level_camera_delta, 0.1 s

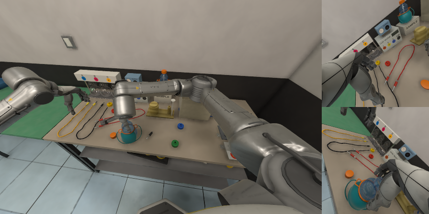R -192 473 381, 0 100 0, -42 0 91, 84, tips 11 1 134, 25 102 135, 6 102 135, -11 101 131. L -432 385 435, 0 100 0, -10 0 -99, 87, tips 10 1 134, 25 -102 136, 7 -103 136, -11 -103 132. Base. Head -18 42. Camera 602, 0 67 74, 100 0 0

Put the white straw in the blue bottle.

R501457500500500500501t500500500i500500500m500500500r500500500 L500500500500500500501t500500500i500500500m500500500r500500500 B500500500
